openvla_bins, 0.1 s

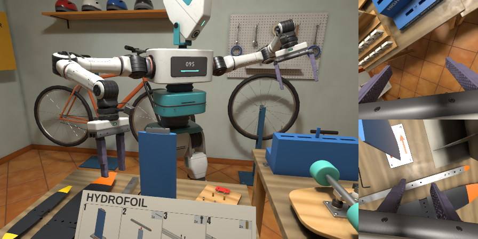R -214 164 713, 6 99 10, -55 12 -83, 58. L 542 -165 994, 22 98 0, -81 18 55, 128. Base. Camera 588, 1 -96 -27

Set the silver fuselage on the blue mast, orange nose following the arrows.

123 144 134 134 159 136 116 128 128 128 128 128 128 255 128 128 128
